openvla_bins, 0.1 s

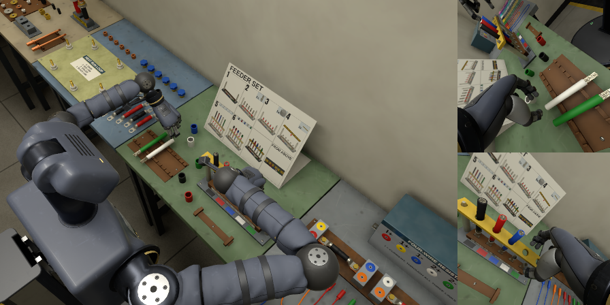R 53 118 1193, 0 60 80, 65 -60 46, 50, tips 15 14 124, 24 79 125, 7 79 125, -10 40 66, -21 39 59. L -230 -83 1479, 2 44 90, -68 -65 34, 29, tips 15 -25 124, 23 -69 125, 7 -68 125, -10 -40 66, -21 -40 59. Base. Camera 2027, 0 -60 -80

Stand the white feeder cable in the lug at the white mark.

128 128 128 128 128 128 132 128 128 128 128 128 128 128 128 128 128 128 128 128 128 128 128 132 133 128 126 129 76 128 128 128 128 128 128 128 128 128 128 128 128 128 128 128 128 128 128
